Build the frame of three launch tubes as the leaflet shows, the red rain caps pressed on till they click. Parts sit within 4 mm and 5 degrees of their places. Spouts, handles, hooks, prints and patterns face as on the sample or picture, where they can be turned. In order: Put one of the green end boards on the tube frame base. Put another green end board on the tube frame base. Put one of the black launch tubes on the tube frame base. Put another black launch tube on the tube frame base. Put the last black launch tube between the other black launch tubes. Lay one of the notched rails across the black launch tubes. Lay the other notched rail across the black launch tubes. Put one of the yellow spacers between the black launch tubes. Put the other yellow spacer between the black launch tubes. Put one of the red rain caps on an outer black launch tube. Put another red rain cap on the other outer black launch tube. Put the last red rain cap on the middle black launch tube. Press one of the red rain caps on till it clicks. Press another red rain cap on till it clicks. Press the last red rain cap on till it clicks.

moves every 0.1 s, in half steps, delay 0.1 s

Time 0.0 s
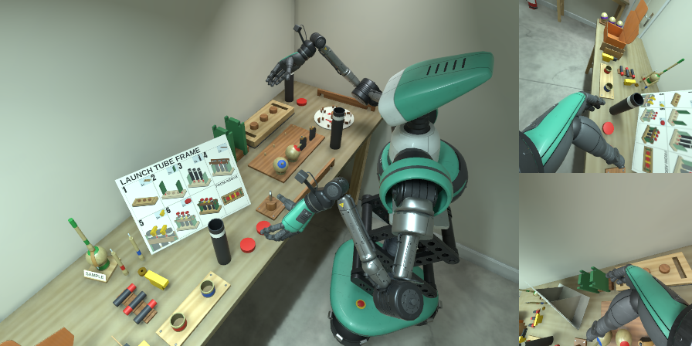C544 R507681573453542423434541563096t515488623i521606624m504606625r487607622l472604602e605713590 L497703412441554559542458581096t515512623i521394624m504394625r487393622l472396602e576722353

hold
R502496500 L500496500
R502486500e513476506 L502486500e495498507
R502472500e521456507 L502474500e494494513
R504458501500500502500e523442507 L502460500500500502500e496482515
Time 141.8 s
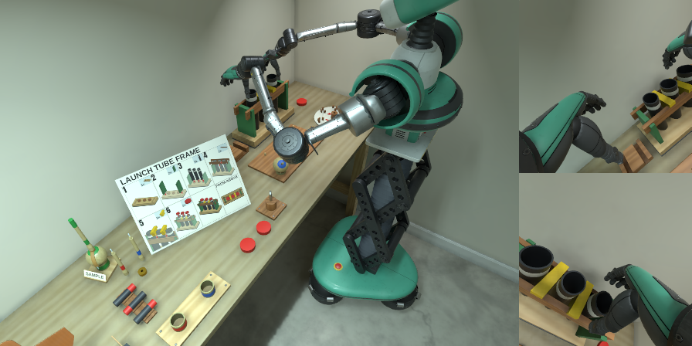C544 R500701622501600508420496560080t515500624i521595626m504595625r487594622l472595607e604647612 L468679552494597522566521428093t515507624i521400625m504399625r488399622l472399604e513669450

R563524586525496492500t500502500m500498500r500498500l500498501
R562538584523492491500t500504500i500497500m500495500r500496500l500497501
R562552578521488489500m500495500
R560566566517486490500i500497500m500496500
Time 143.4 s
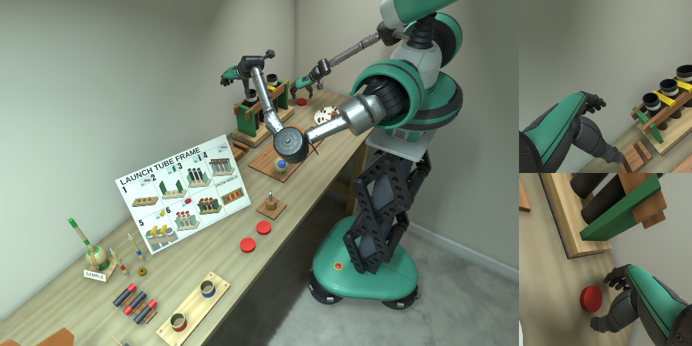C544 R540754653503595531401499511070t515505624i521590626m504589625r487590622l473590609e631660621 L468679552494597522566521428093t515507624i521400625m504399625r488399622l472399604e513669450

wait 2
R498506500
R498516500
R498528498
R498532498t500502500i500499500m500497500r500497500l500497500
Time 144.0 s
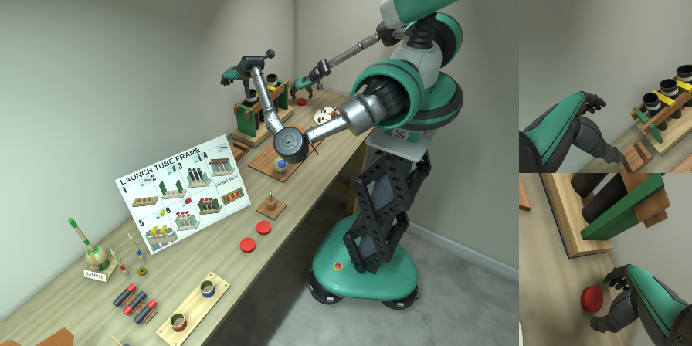C544 R540755653503595531401499511070t515505624i521590626m504589625r487590622l473591609e630661621 L468679552494597522566521428093t515507624i521400625m504399625r488399622l472399604e513669450

R498528498t500508500i500493500m500492500r500491500l500492500
R500520500t500511500i500490500m500488500r500488500l500490500
R500510500t500511500i500490500m500488500r500489500l500492499
Rt500503500i500491500m500495500r500495500l499498499
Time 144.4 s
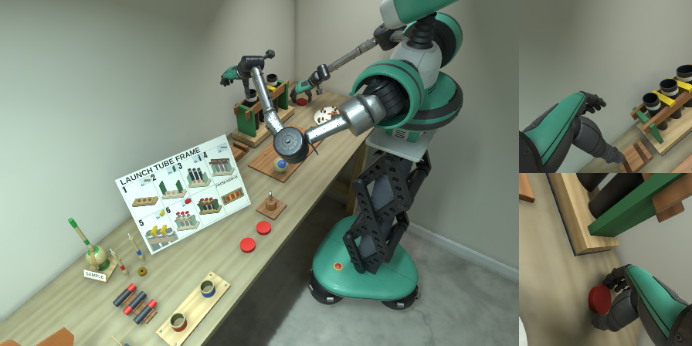C544 R540761653503595530401499512056t515511625i521583626m504582625r487582622l473582610e628664619 L468679552494597522566521428093t515507624i521400625m504399625r488399622l472399604e513669450

Rt500498500i500495500m500501500r500497500l500498500
Rt500502499i500499499m500498499r500497500l500497500
Rt501511499i500497499m500496499
Rt501519498i500493499m500494499
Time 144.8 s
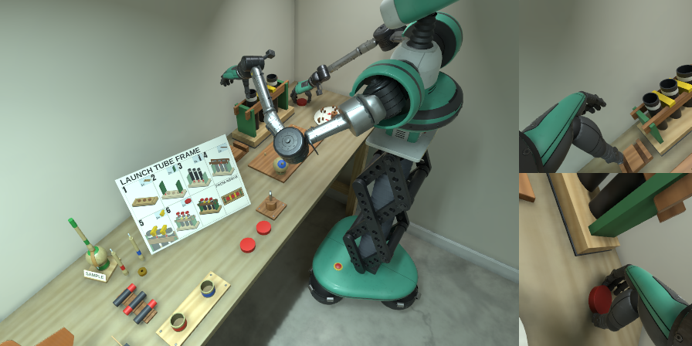C544 R539761653502595531401499511053t515511624i521579626m504579625r488575622l473578609e628665619 L468679552494597522566521428093t515507624i521400625m504399625r488399622l472399604e513669450

R500492502t501519497i500491499m500494499
R500482500t501519497i500489499m500491499r500499500l500499500
R494460499500504500500i500488499r500498500l500498500
R487440496502508500500
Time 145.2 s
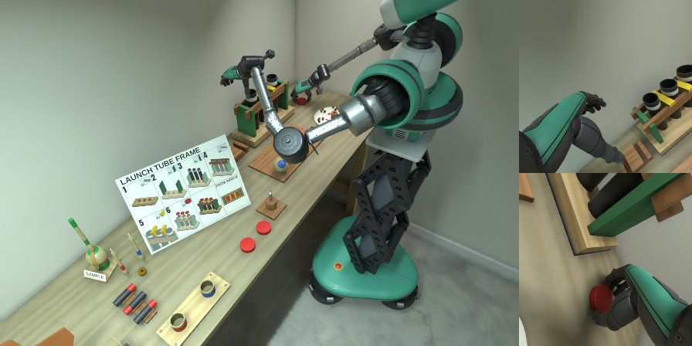C544 R540760653503595531401499512049t516515624i521580625m504579626r488574622l473576609e628664620 L468679552494597522566521428093t515507624i521400625m504399625r488399622l472399604e513669450

R479418493502510500500t500518497m501491498
R472406490502512500500
R464396487502514500500
R461396483502516500500
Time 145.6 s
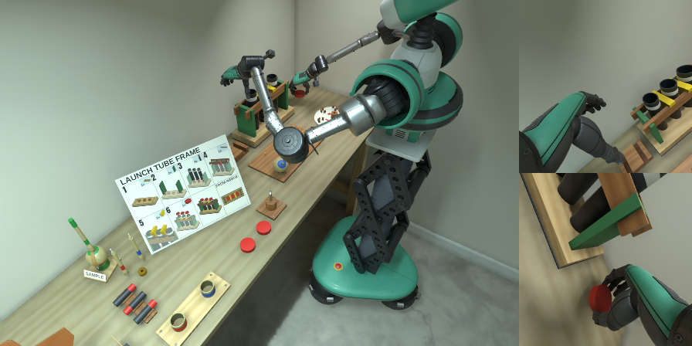C544 R536744652505595532402499518049t515515624i522579625m504578626r488572622l473574609e631657622 L468679552494597522566521428093t515507624i521400625m504399625r488399622l472399604e513669450

R463396479502514500500
R464396477500512500500
R464396471500512500500
R463400465500510500500e475458497
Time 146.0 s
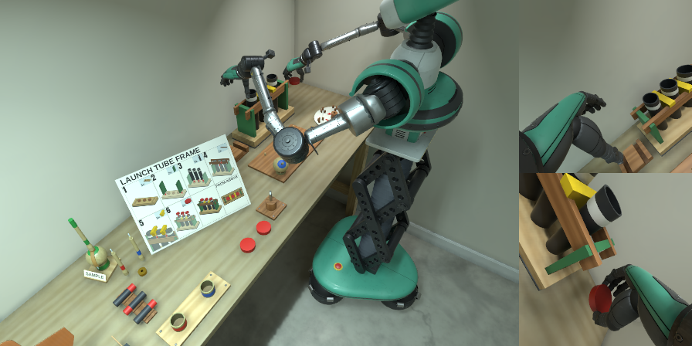C544 R528723648508594532404498528049t515515624i522579625m504578626r488572622l473574609e629650623 L468679552494597522566521428093t515507624i521400625m504399625r488399622l472399604e513669450

R458408457500508500500
R451418450500508500500
R439434440498506500500
R432452435498504498500
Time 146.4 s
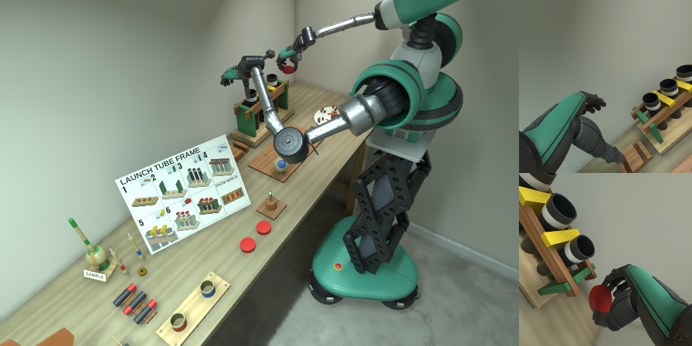C544 R520704640509595531406498534049t515515624i522579625m504578626r488572622l473574609e622642622 L468679552494597522566521428093t515507624i521400625m504399625r488399622l472399604e513669450

R428472435498504498500
R431488439498504500500
R443500452498502500500
R459504467
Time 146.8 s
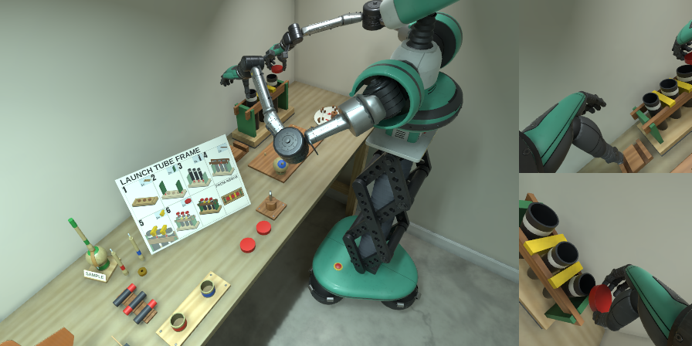C544 R506697627511595529407499537049t515515624i522579625m504578626r488572622l473574609e607640615 L468679552494597522566521428093t515507624i521400625m504399625r488399622l472399604e513669450

R479504483
hold
hold
hold
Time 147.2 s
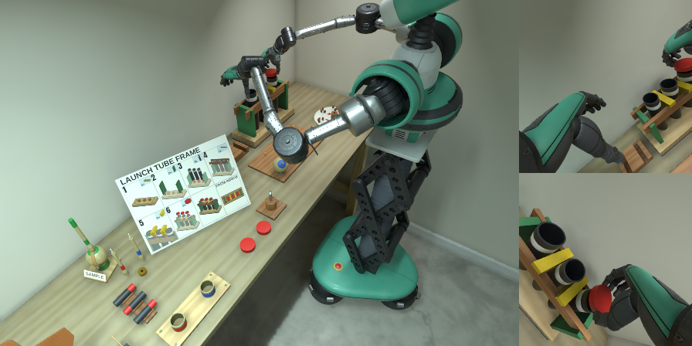C544 R500698622511595529407500538049t515515624i522579625m504578626r488572622l473574609e601641611 L468679552494597522566521428093t515507624i521400625m504399625r488399622l472399604e513669450

hold
hold
hold
R504500499503502508500
R508500499506502515500
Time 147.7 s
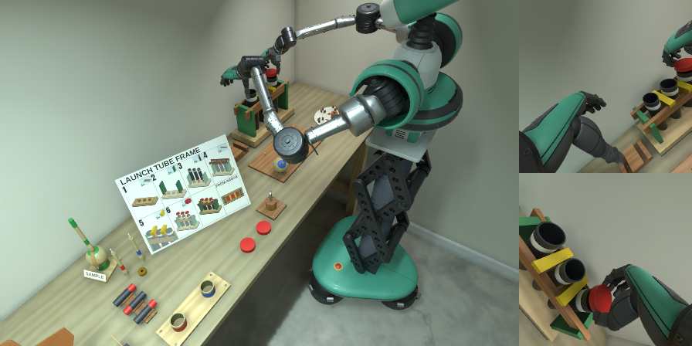C544 R500698622511595529407499538049t515515624i522579625m504578626r488572622l473574609e601641611 L468679552494597522566521428093t515507624i521400625m504399625r488399622l472399604e513669450

R512500498511500521500
R514502496512500525500
R512504496511500523500
R508508497508500517500
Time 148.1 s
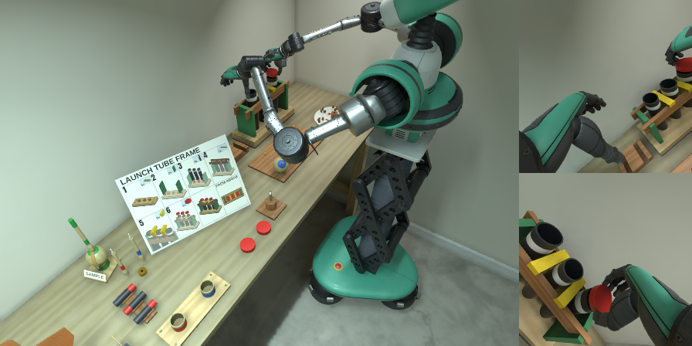C544 R502698622496593536409482538049t515515624i522579625m504578626r488572622l473574609e607642615 L468679552494597522566521428093t515507624i521400625m504399625r488399622l472399604e513669450

R504512497
R500512498
R498508500
R496506503
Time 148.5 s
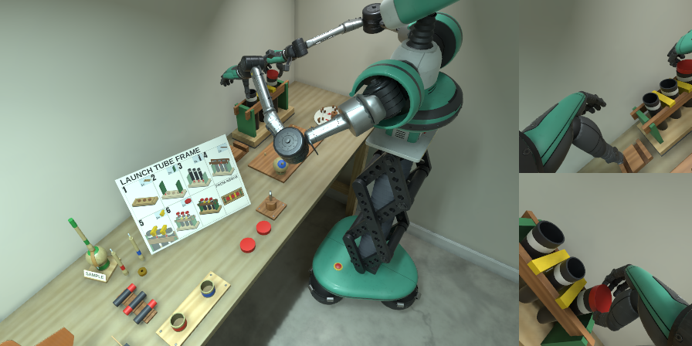C544 R502700621491592538410476537049t515515624i522579625m504578626r488572622l473574609e610643616 L468679552494597522566521428093t515507624i521400625m504399625r488399622l472399604e513669450

R494502503
R494500503499500496500
R494500501497500490500
R492502501494500485500
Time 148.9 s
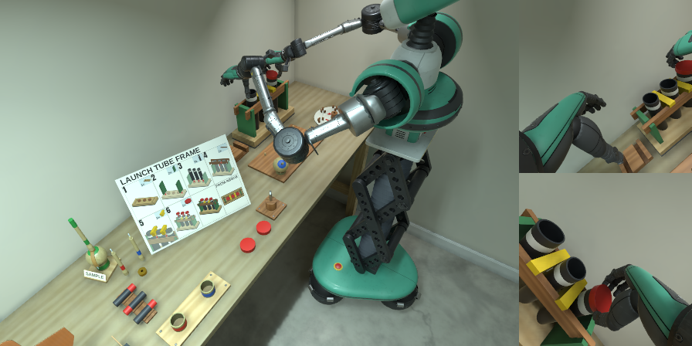C544 R501701622493592538410478537049t515515624i522579625m504578626r488572622l473574609e608644616 L468679552494597522566521428093t515507624i521400625m504399625r488399622l472399604e513669450

R492502503491500479500
R494504503491500479500
R496504501494500483500
R500506500497500490500
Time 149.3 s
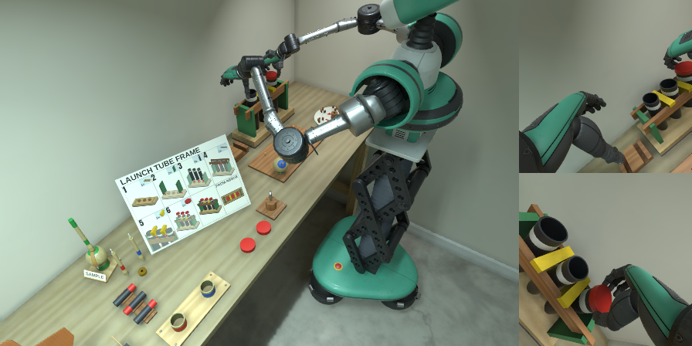C544 R500702622507594532408494538049t515515624i522579626m504578626r488572622l473574609e602642612 L468679552494597522566521428093t515507624i521400625m504399625r488399622l472399604e513669450

R502504500497500496500
R504506499
Rt502518497i498489499m500490497
hold
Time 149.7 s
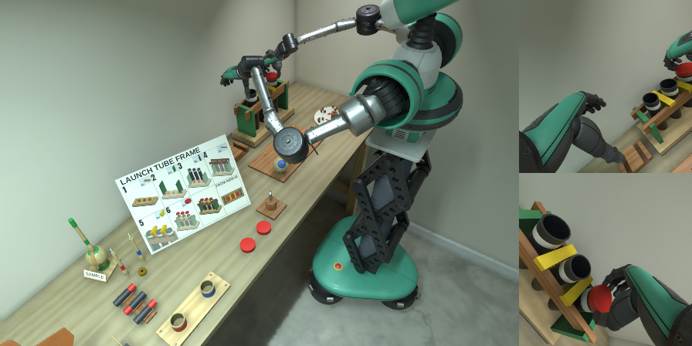C544 R500703622509595531408496538049t515515624i522579626m504578626r488572622l473574609e602643612 L468679552494597522566521428093t515507624i521400625m504399625r488399622l472399604e513669450

hold
hold
hold
Rt499519497m501492498
R500502502
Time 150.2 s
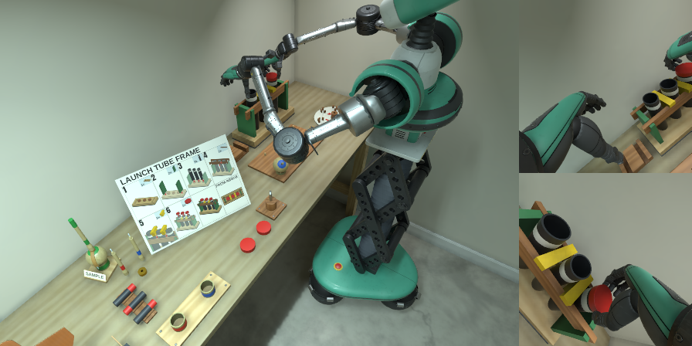C544 R500703622509595531408496538049t517514624i520579626m503577625r488572622l473574609e602643612 L468679552494597522566521428093t515507624i521400625m504399625r488399622l472399604e513669450

hold
R500504500498500500500t500514498i500492499m501493498
Rt500505500i500497500m500498500
R502504500t501499500i500501500m499500500r500501500l500501500
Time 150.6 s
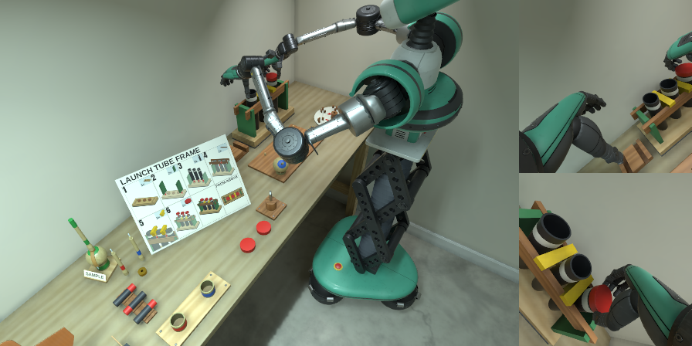C544 R500704622509595530408496538049t515514624i520579626m504578625r488572622l473574609e602643612 L468679552494597522566521428093t515507624i521400625m504399625r488399622l472399604e513669450

Rt501499500i500502500m500501500r500502500l500502500
R502502502t501499500i500502500m500502500r500503500l500503500
R500492500t501498500i500502500m500502500r500503500l500503500
R501480496t500494500i500505500m500506500r500507500l500507500
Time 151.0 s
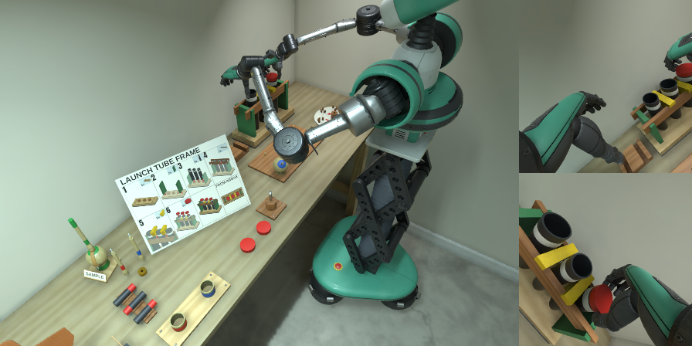C544 R501704622509595530408496538053t516512624i520582626m503580626r488574622l473576609e602643612 L468679552494597522566521428093t515507624i521400625m504399625r488399622l472399604e513669450

R504468483500498500500i500506500m500506500r500512500l500512500
R509464466500494500500t499499500i500502500m501502500r500508500l500508500
R516468443500488498500t499496500i500504500m501505500r500509500l500505500
R522476424502484498500
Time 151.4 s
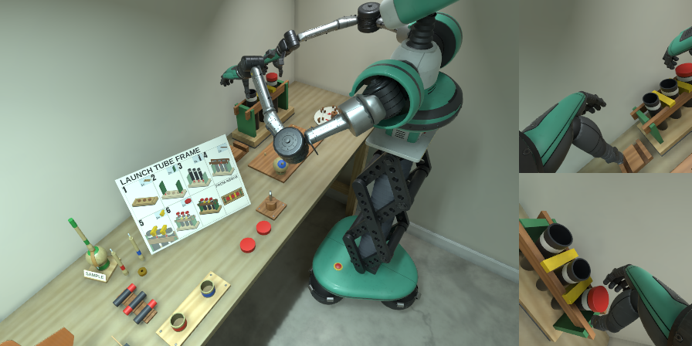C544 R502698618508595531407496535063t516508624i520586626m504585626r487585622l473587609e603641613 L468679552494597522566521428093t515507624i521400625m504399625r488399622l472399604e513669450

R526492410499482496500l500502500
R527506403499480496500i501501500l500502499
R528522401499478496500l500502499
R529534403499476496500
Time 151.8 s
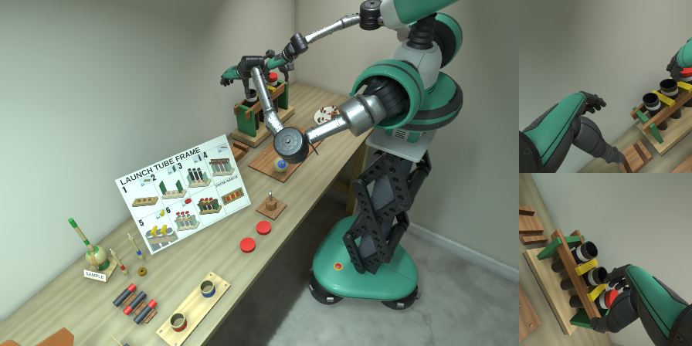C544 R507697599505595532403498522070t515504624i521589626m504589626r487590622l473589609e605639614 L468679552494597522566521428093t515507624i521400625m504399625r488399622l472399604e513669450

R529542407497474496500
R529546407497474496500
R532548409497474496500l499504499
R530546409497472496500
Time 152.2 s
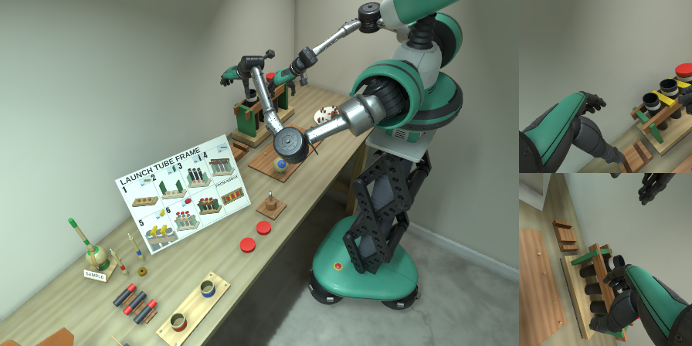C544 R513707577501595532400501502070t515504624i521589626m504589626r487590622l473588609e604642613 L468679552494597522566521428093t515507624i521400625m504399625r488399622l472399604e513669450

R528540411497474496500
R525534418499478496500
R519524435500484498500
R514516454498490500500
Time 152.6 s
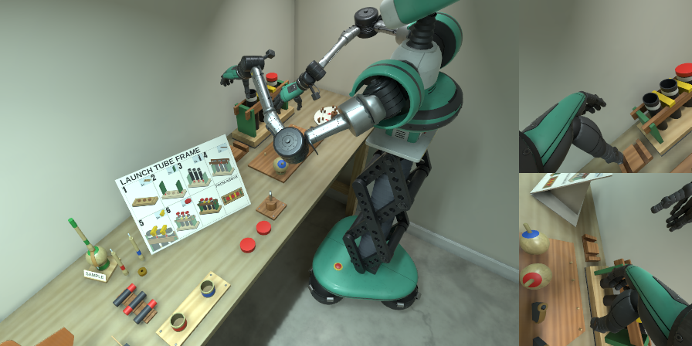C544 R518714562499595531401503487070t515504624i521589626m504589626r487590622l473592608e601645611 L468679552494597522566521428093t515507624i521400625m504399625r488399622l472399604e513669450

R507508477498496500500
hold
hold
hold
R500498500
